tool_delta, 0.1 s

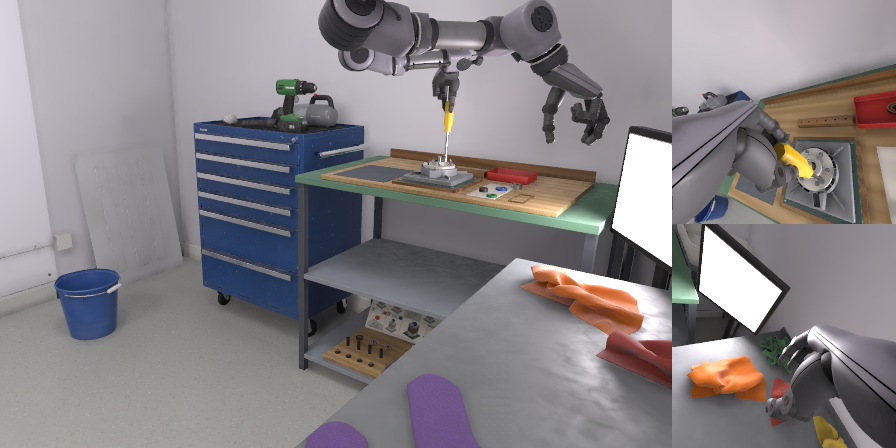R 443 123 1010, 0 100 0, 100 0 -2, 53, tips 15 13 124, 24 81 125, 5 81 126, -11 40 66, -27 38 59. L 375 129 1782, 4 100 1, 0 1 -100, 21, tips 15 -25 124, 22 -61 126, 5 -61 125, -12 -43 55, -28 -40 51. Base. Camera 1243, 0 29 96, 100 -1 0

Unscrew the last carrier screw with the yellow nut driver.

R500500500500500500501t501499500i500500500m500500500r500500500l500500500 L480500498498501562485t506462485i498521491m500520488r500500500l500500500 B500500500
